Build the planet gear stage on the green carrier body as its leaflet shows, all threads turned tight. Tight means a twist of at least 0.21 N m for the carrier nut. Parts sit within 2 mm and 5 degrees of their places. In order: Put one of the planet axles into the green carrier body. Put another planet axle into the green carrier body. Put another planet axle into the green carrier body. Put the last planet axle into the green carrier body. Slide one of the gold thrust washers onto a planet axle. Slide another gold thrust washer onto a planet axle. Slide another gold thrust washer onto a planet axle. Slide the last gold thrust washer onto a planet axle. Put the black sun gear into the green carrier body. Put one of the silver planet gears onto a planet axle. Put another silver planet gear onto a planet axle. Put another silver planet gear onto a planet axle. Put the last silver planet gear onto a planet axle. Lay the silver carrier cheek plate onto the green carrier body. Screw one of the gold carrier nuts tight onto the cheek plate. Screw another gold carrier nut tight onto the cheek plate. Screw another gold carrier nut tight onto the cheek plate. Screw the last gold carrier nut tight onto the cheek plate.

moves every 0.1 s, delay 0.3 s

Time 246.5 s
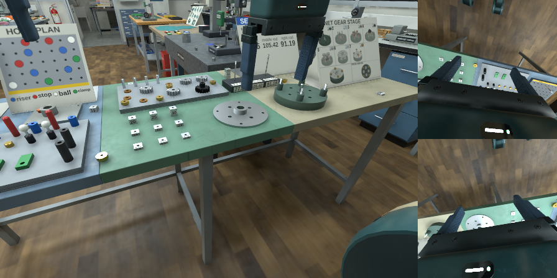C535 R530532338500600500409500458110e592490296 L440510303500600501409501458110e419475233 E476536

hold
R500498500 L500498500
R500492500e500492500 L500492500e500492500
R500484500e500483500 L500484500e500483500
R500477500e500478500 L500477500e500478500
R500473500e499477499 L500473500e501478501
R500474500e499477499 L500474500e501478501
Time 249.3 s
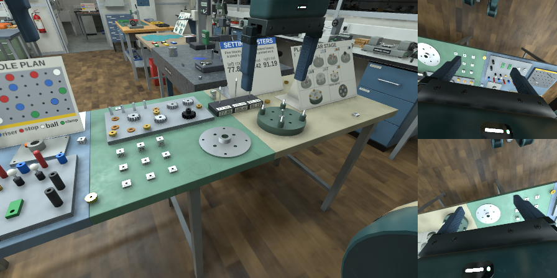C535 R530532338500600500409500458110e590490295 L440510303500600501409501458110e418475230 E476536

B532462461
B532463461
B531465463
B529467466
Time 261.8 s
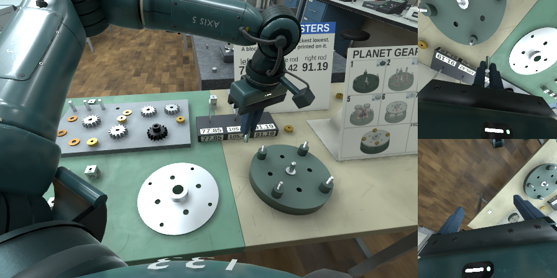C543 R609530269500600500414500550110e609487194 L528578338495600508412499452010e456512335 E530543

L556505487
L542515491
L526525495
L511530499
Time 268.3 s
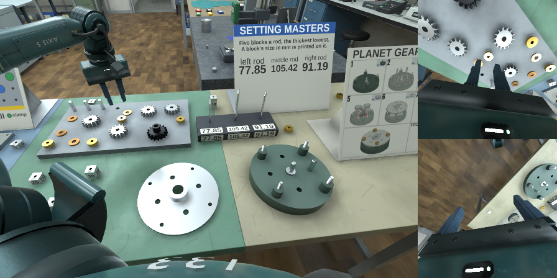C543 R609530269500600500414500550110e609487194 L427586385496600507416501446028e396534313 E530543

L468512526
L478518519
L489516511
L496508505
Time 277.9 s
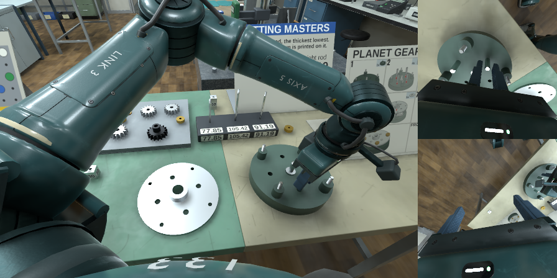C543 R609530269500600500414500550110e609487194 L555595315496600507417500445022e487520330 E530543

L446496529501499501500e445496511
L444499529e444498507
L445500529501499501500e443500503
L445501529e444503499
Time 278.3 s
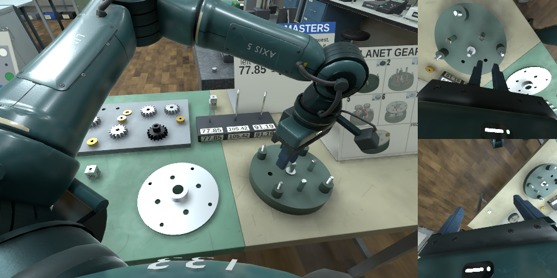C543 R609530269500600500414500550110e609487194 L541585322496600507417501444022e471515334 E530543

L444500529500499501506
L444500530501499501500
L444500529
L445500529501499501500
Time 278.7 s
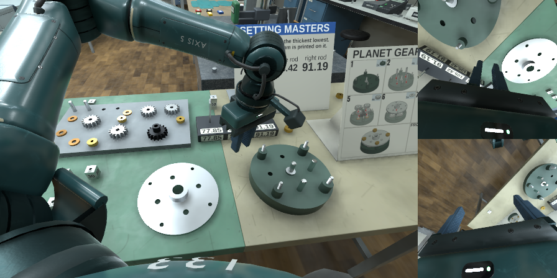C543 R609530269500600500414500550110e609487194 L517585334495600509418501443022e446515335 E530543

L445500530e454513482
L445501530500499502500e460513481
L445500529e461516479
L445500529501499501500e466518479
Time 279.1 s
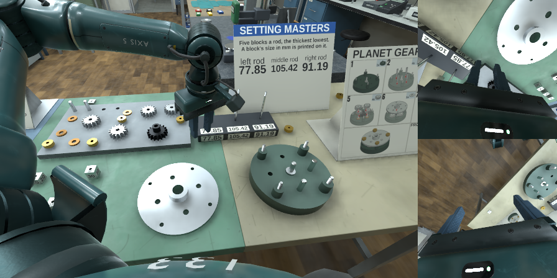C543 R609530269500600500414500550110e609487194 L493585347495599510419501442028e422520330 E530543

L445500530e469516478
L445501530501499501500
L446500530
L445500530501499501500
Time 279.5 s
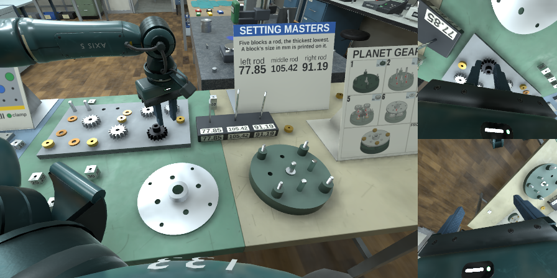C543 R609530269500600500414500550110e609487194 L470585360494599510419501441028e405527321 E530543

L444500530
L445500530501499501500
L446500529501499501500
L445500530501499501500
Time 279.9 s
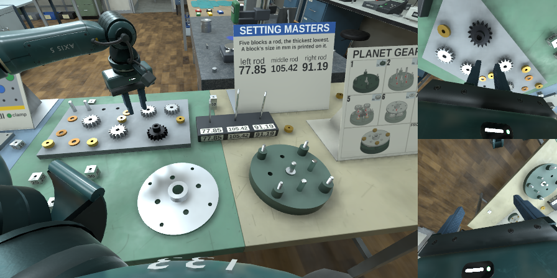C543 R609530269500600500414500550110e609487194 L446585372493599511420501440028e396534313 E530543

L445500531501499501500
L446500531501499501500
L448502530502499501500e510492510
L453506527502499501500e513490514
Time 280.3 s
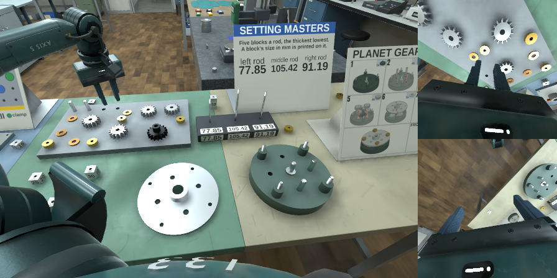C543 R609530269500600500414500550110e609487194 L422586385492599512421501439028e394536311 E530543

L461510523
L474516516501499502500
L486517510
L495510505
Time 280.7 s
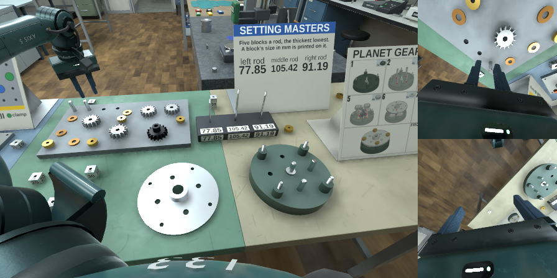C543 R609529269500600500414500550110e609487194 L399587397491599513422501438028e397533315 E530543

L499503502
hold
hold
hold
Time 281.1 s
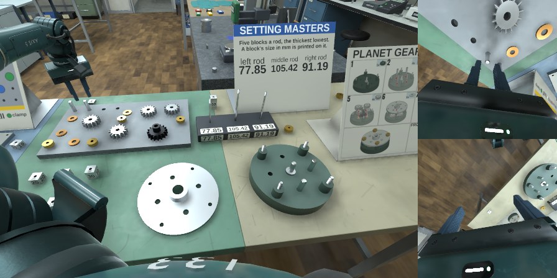C543 R609529269500600500414500550110e609487194 L391593401490599513422500437028e402534319 E530543

hold
hold
L500508501
L500517501
L499519500
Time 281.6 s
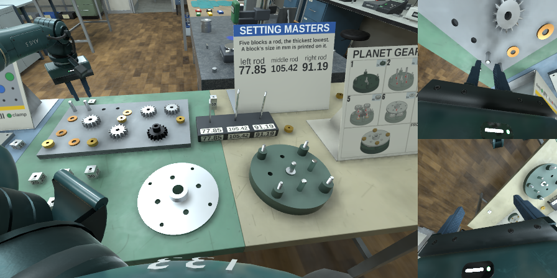C543 R609530269500600500414500550110e609487194 L391593401489599513422500437028e402534319 E530543

L500516500
L500509500
L500503500500500500472
L500500500
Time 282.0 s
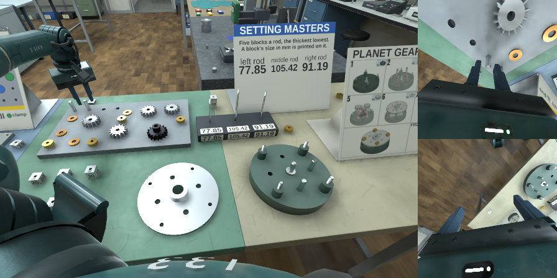C543 R609530269500600500414500550110e609487194 L391598401489599513422500437028e402535319 E530543

hold
hold
hold
hold
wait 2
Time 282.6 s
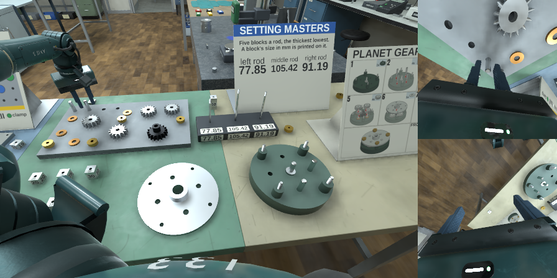C543 R609530269500600500414500550110e609487194 L391601402489599513422500437027e402536320 E530543

L500498500
L500488500
L500476500
L500467500
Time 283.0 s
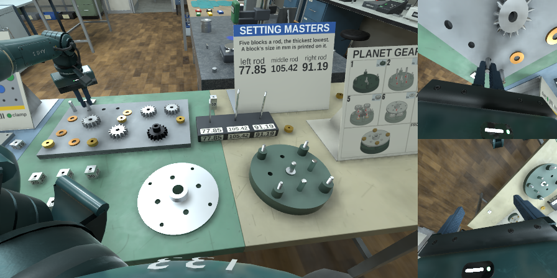C543 R609530269500600500414500550110e609487194 L391601401489599513422500437010e402536320 E530543

L502463499
L513463492
L526466482
L539478473
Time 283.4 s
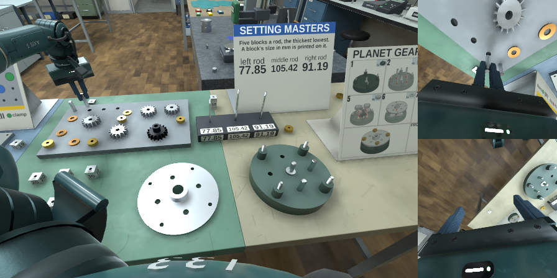C543 R609529269500600500414500550110e609487194 L391592401490599514422500437010e402534319 E530543

L548490467
L552498465
L553500464
L553501464
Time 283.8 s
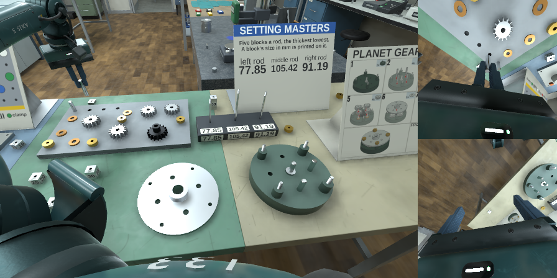C543 R609530269500600500414500550110e609487194 L401578395489598514422500437010e396533313 E530543

L553501464
L554501464
L555501465
L556501467
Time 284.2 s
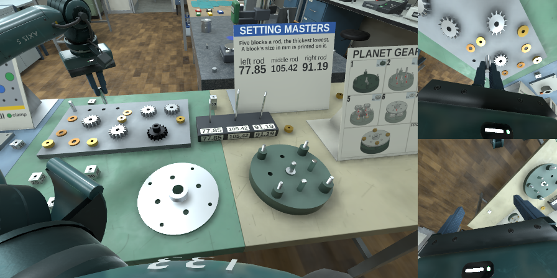C543 R609529269500600500414500550110e609487194 L424578380489598514422501437010e392537308 E530543

L557501469e516483517
L558501472500500500500
L559501475
L560502477
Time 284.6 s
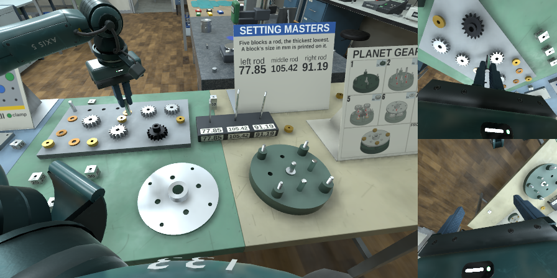C543 R609529269500600500414500550110e609487194 L446578366489598514422500437010e394535311 E530543

L562501480e542475527
L563501482
L563501485
L563501487
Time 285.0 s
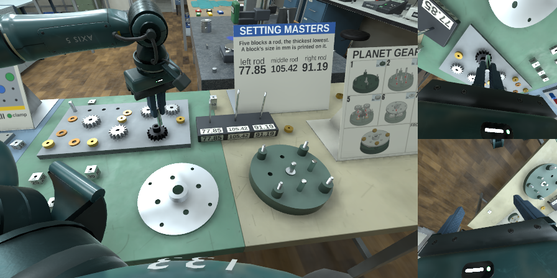C543 R609530269500600500414500550110e609487194 L471578355489598514422500437010e406526322 E530543

L563501490
L564501491e562488511
L564500491
L564500491
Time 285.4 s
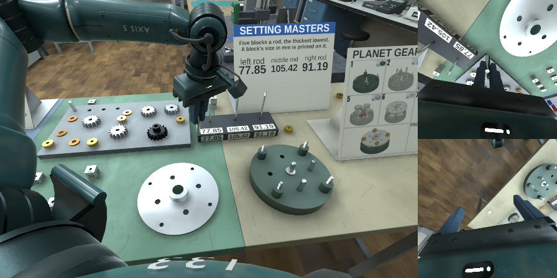C543 R609530269500600500414500550110e609487194 L498578348489598514422500437010e429517332 E530543

L564501491
L563502492
L560504492
L545515494
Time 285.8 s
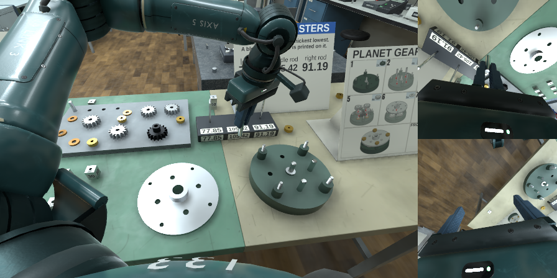C543 R609530269500600500414500550110e609487194 L525578344489599513422500437010e456514335 E530543

L528526496
L513532499
L504530500
L501518500e502504500
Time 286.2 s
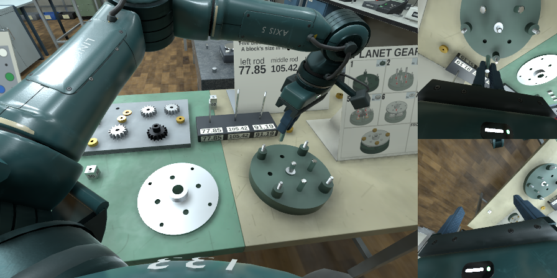C543 R609530269500600500414500550110e609487194 L548580341489599513422500437010e479517332 E530543

L500506500e501498499
Le500499500
hold
hold
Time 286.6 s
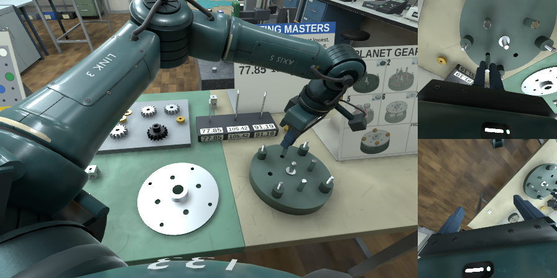C543 R609530269500600500414500550110e609487194 L552592341490599513422500437010e483522332 E530543

hold
L500500500
hold
hold
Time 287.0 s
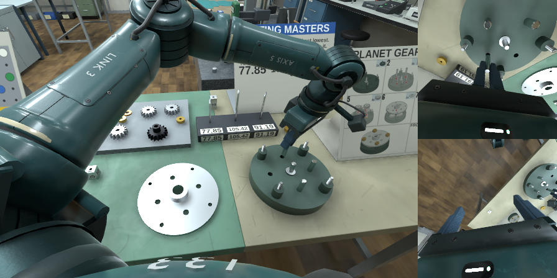C543 R609530269500600500414500550110e609487194 L552592341490599513422500437010e483522332 E530543

L500501500
L500503501
L500505501
L500505501
L500505500
L500505500
L500505500
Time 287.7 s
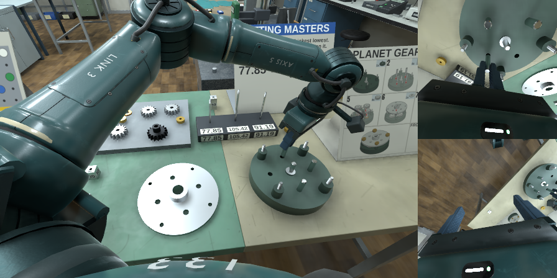C543 R609530269500600500414500550110e609487194 L552593341490599513422500437010e484523332 E530543

L500504500500500499500
L500504500
L500505500
L500505500
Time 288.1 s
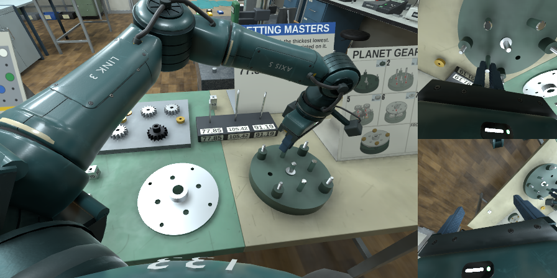C543 R609530269500600500414500550110e609487194 L552595341490599513422500437010e484524332 E530543

L500505500
L500505500
L500505500
L500503500
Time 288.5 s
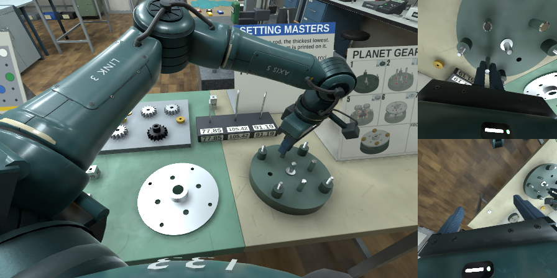C543 R609530269500600500414500550110e609487194 L552597341491599513422501437010e483525333 E530543

hold
L500502500
hold
hold
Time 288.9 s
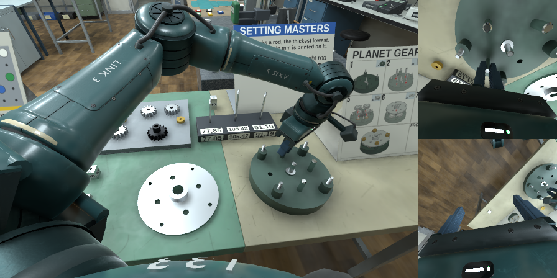C543 R609530269500600500414500550110e609487194 L552599341491599513422501437010e484526333 E530543

L500500500
hold
hold
hold
L500500500500500500511
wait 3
L500495500
L500481500
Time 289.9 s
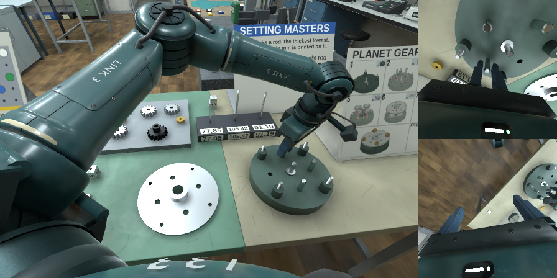C543 R609530269500600500414500550110e609487194 L552599341491599513422501437021e484526333 E530543

L493470501
L476469503
L459477505500500501500
L446488506501500501500
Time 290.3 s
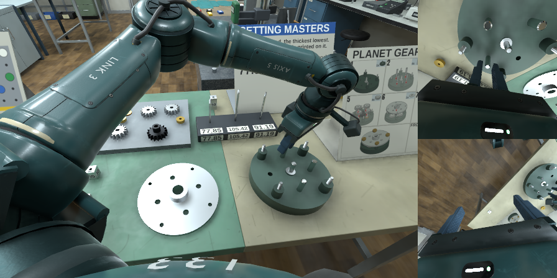C543 R609530269500600500414500550110e609487194 L551593341491599513422501437021e483524333 E530543

L440496507501500501507
L437499509
L437500511e440498499
L438501513500500501500
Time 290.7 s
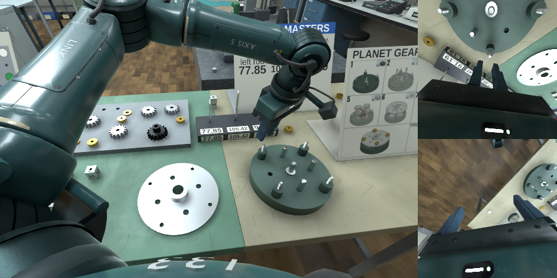C543 R609530269500600500414500550110e609487194 L533585343490598515422501438021e468518335 E530543

L439501515
L440501518
L441501520500500501500
L441500521501500502500e450511480
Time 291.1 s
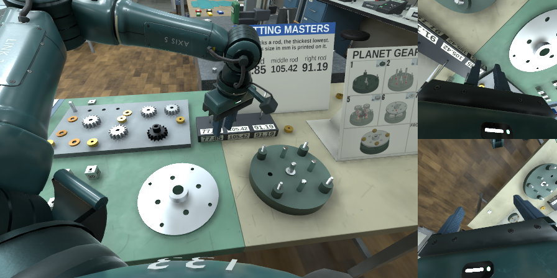C543 R609530269500600500414500550110e609487194 L507585348490598515422502438028e441518335 E530543

L442500521e455512478
L442500523e458514476
L442501524
L443501524
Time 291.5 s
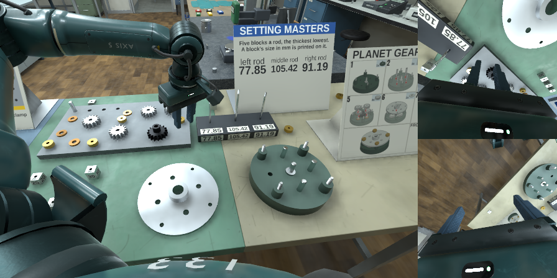C543 R609530269500600500414500550110e609487194 L481585357489598516422501438028e418523329 E530543

L443500525501500501500
L443500525
L443500524
L443500524501500501500
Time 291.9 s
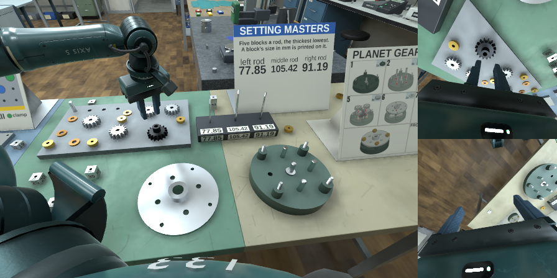C543 R609530269500600500414500550110e609487194 L456586367488598516422501438028e401530318 E530543

L443500525
L443500525
L443500525501499502500
L443500525
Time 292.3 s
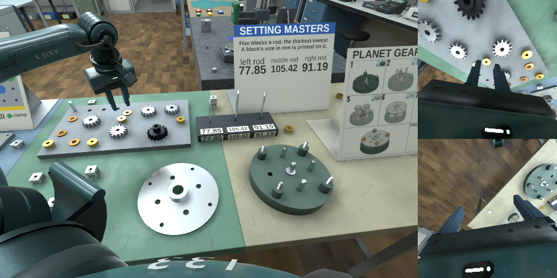C543 R609530269500600500414500550110e609487194 L432585377488598518422501438028e393537309 E530543

L444500525501500501500
L443501526
L446503525
L452506523502500501500
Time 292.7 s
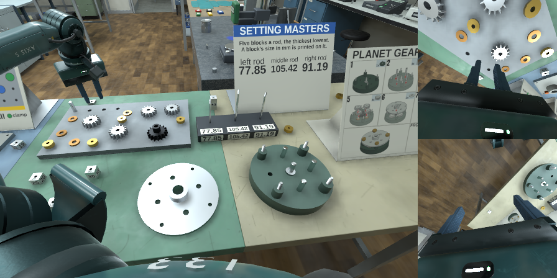C543 R609530269500600500414500550110e609487194 L407586388486597518422501437028e391539307 E530543

Re500500501 L461511519e512491514
L473517513
L485516508
L495511504
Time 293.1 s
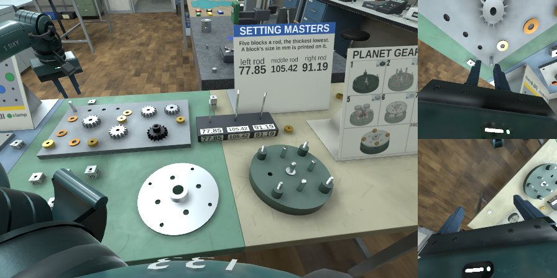C543 R609530269500600500414500550110e609487194 L385588397486597519422501437028e394537311 E530543

hold
hold
hold
L500500500
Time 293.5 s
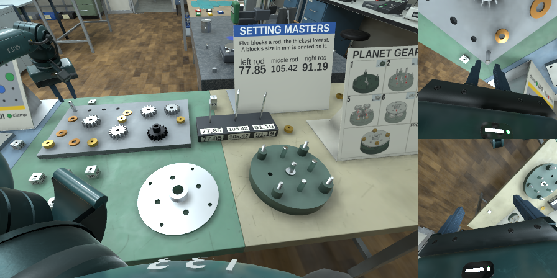C543 R609530269500600500414500550110e609487194 L379594400485597519422501438028e397536315 E530543

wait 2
L499508500
L498516500
L499519500
L500516500
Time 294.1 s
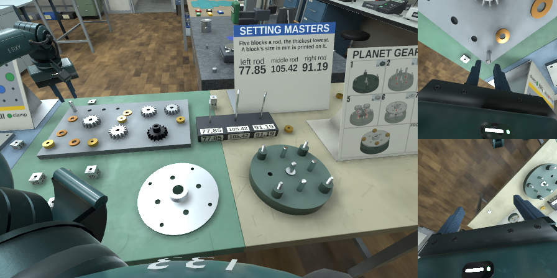C543 R609530269500600500414500550110e609487194 L379593400485597520422501437028e397536315 E530543

L500510500
L500503500500500500471
hold
hold
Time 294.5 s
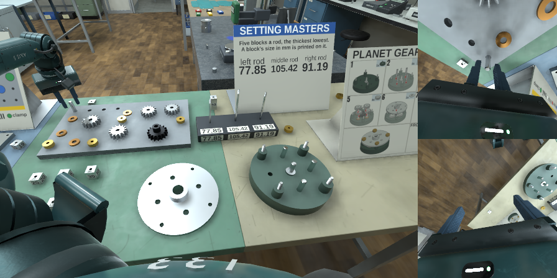C543 R609530269500600500414500550110e609487194 L379600400485597520422501437028e398537315 E530543

L500500500
hold
hold
L500499500
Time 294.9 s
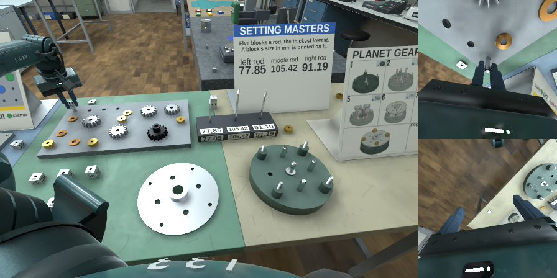C543 R609530269500600500414500550110e609487194 L379601400485597520422501437011e398537316 E530543

L500490500
L500478500
L504462498
L511453495
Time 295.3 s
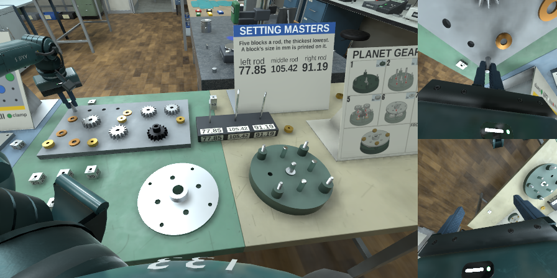C543 R609530269500600500414500550110e609487194 L379601400485597520422501437010e398537315 E530543

L527458488
L541469481
L551483476
L556494474
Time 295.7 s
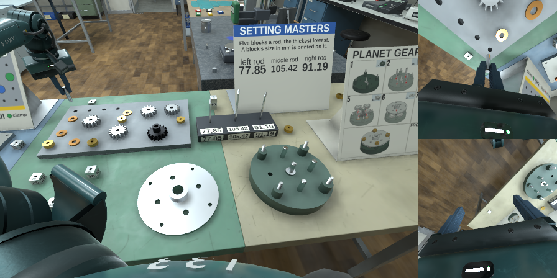C543 R609530269500600500414500550110e609487194 L382584399485597520422501437010e396535313 E530543

L557500474
L557501474499500500500
L558501473
L558501473
